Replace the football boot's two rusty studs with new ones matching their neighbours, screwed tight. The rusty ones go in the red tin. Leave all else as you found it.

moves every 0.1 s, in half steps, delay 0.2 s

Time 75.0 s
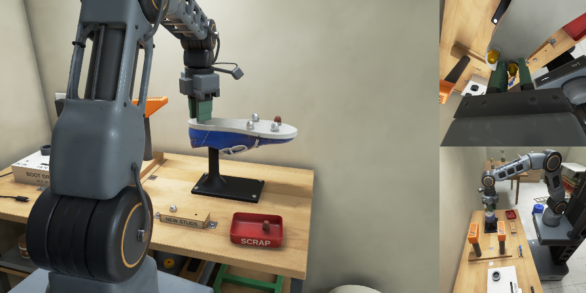C523 R487562451500600500572500431023e468491371

R500500500500472500500
hold
hold
hold
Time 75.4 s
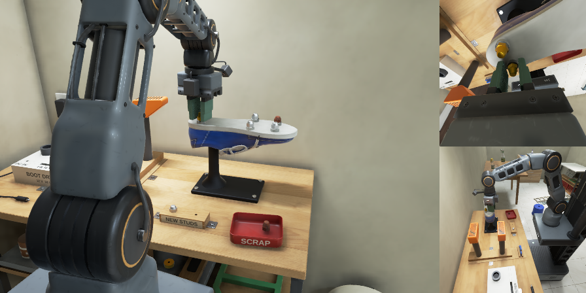C523 R487562451500600500588500452023e468491371

R500500500500502500477
hold
hold
hold
R500500500
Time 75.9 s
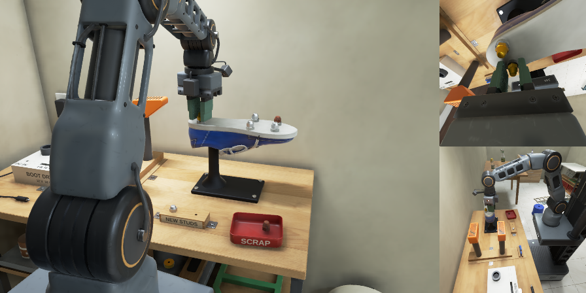C523 R486562451500600500587500451020e468491371

hold
R500500500501514502500
R500500500500540500500
R500500500500570500500
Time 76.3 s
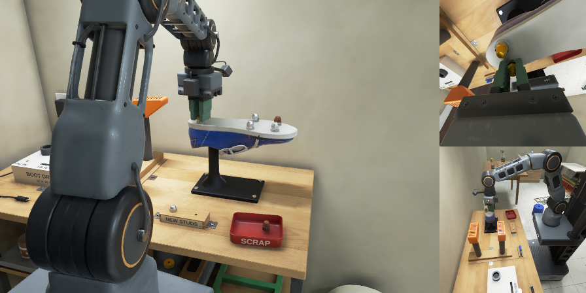C523 R487562451500600500587500451015e468491371

R500500500500598500500
R500500500499612498500
R500500500499616498500
R500500500499618498500
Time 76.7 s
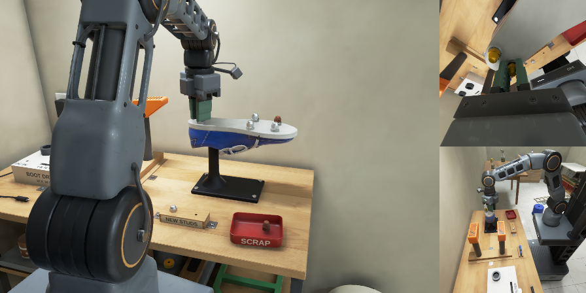C523 R487562451500600500554500416015e468491371

R500500500499618498500
R500500500499616498500
R500500500499616498500
R500500500499618498500
